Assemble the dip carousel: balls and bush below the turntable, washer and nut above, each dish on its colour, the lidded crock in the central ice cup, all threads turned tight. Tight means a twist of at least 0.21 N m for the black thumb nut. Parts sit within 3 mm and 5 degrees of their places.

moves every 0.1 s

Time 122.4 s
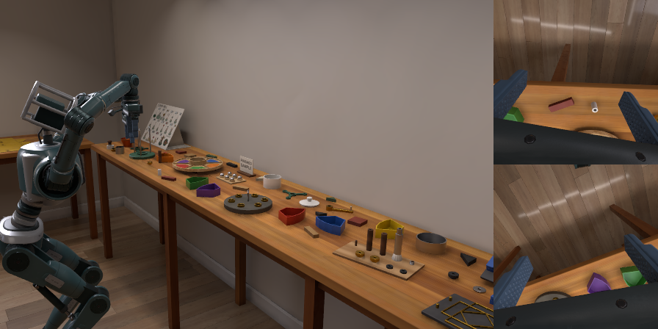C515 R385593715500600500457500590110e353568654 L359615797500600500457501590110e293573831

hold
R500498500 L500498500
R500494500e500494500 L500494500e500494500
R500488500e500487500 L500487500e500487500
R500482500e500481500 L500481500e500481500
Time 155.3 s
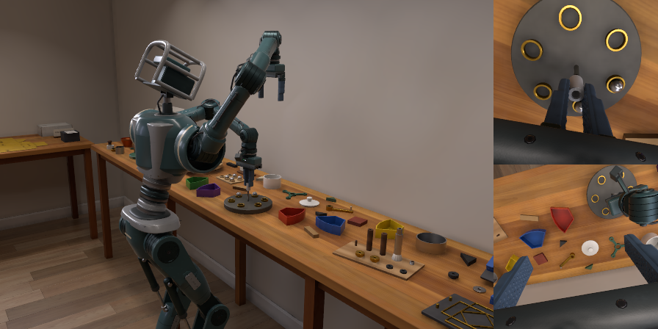C515 R526552684500600500441500580110e507527618 L506647716500600500428500569016e461573773

hold
hold
hold
L500507500
L500515500
L500520500
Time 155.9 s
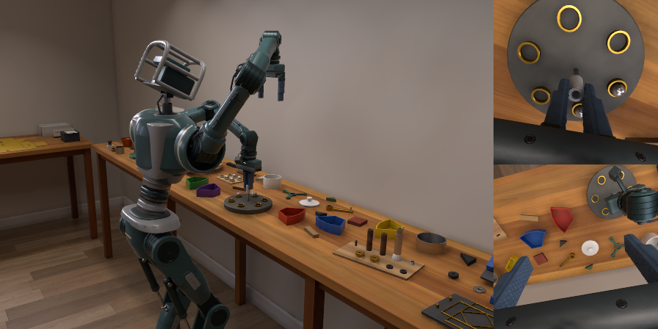C515 R526552684500600500441500580110e507527618 L505651716500600500428500569016e461575773

L501519501
L500519501e503506497
L500516500e503506497
L500510500
L500504500500500500516
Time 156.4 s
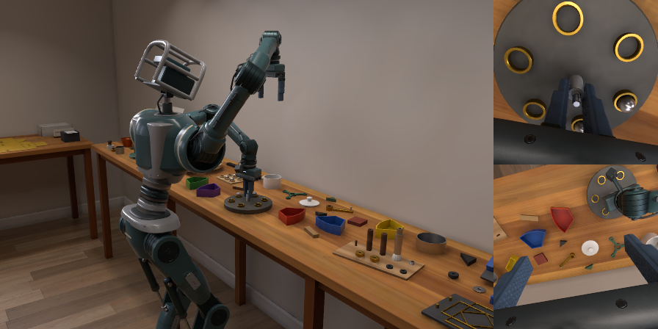C515 R526552684500600500441500580110e507527618 L505660716500600500428500569016e463579773

hold
hold
hold
hold
hold
L500487500
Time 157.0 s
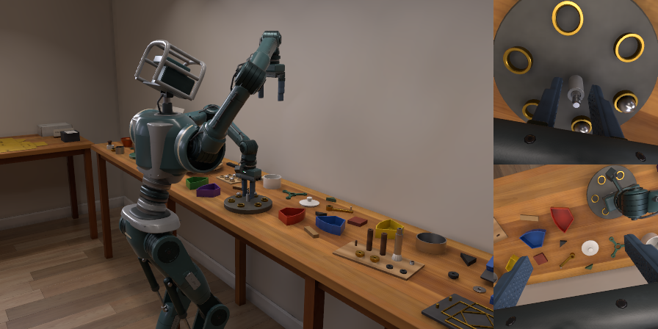C515 R526552684500600500441500580110e507527618 L505660716500600500428500569032e463579773

L500472501500500500506
L500459504
L499455511
L496463529e479480521
L493476548e470484531
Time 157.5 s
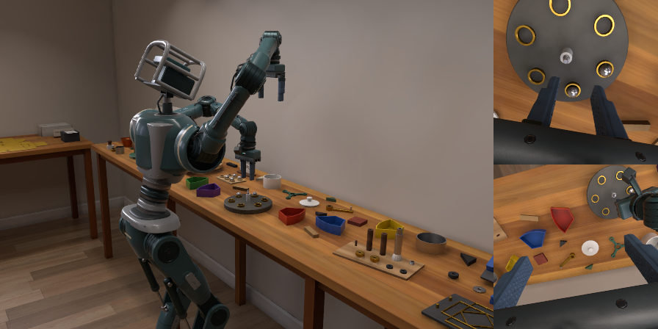C515 R526552684500600500441500580110e507527618 L504640724500600500428500569038e457570778

L491488561
L490496566
L490500568
L490501568
L491501568e462506525
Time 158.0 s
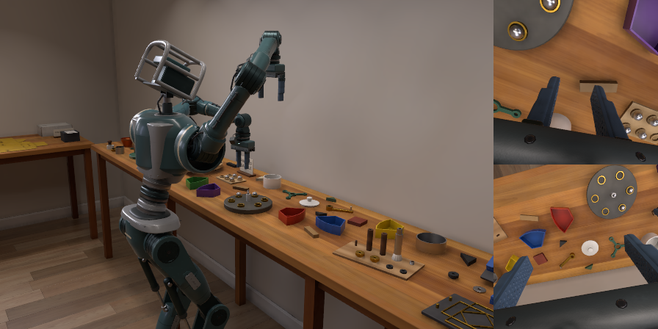C515 R526552684500600500441500580110e507527618 L499638756500600500428500569038e436570796

L491501568e464504520
L490500568e467504516
L490500568e471505513
L491500568
L491500567
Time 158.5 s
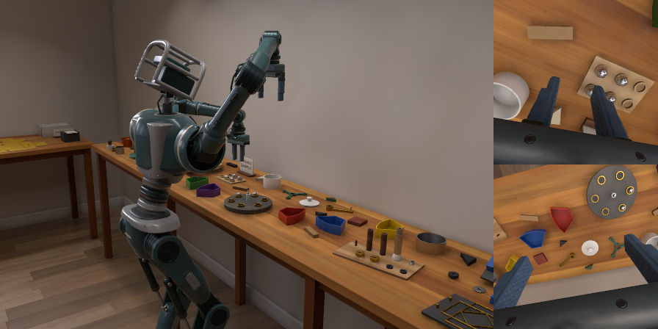C515 R526552684500600500440500580110e507527618 L493638792500600500428500569038e418573804

L491500565
L492500560
L493501548e496504502
L495500533e498499500
L498499517e501500500
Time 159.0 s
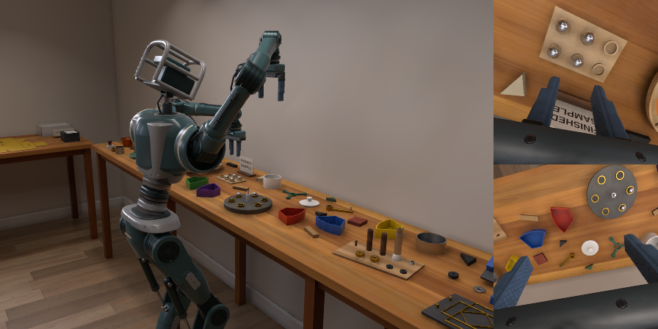C515 R526552684500600500441500580110e507527618 L487638821500600500428500569038e414576806

Le501500500
L501500500500500500500
hold
L500500500
L500502500
L500513500
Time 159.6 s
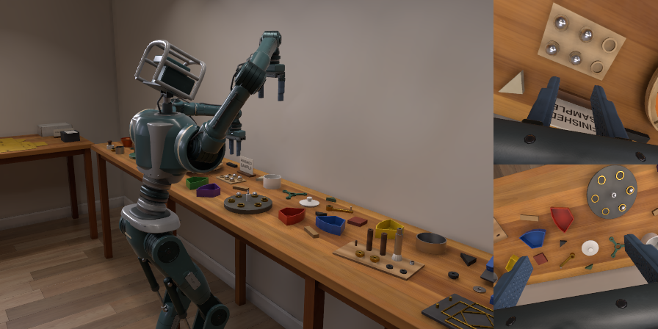C515 R526552684500600500441500580110e507527618 L487638822500600500428500569038e414577806

L500527499
L500538499
L500542500
L500540500
L500535500e504511499
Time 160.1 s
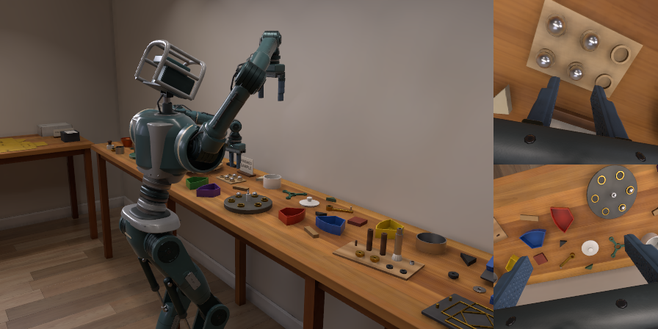C515 R526552684500600500441500580110e507527618 L487657821500600500428500569038e415585806

L500528500
L500522500
L500513500
L500505500
hold
